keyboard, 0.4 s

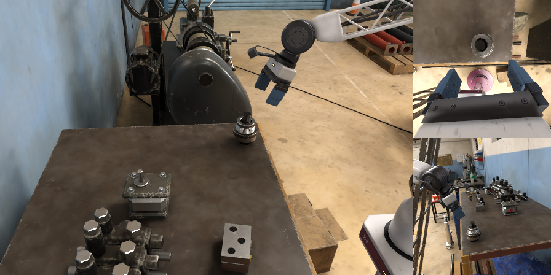R 189 500 972, -40 91 -9, -21 0 98, 94. Camera 1737, 1 57 82, 100 -1 0

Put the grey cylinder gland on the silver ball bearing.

> d2 r1 w1
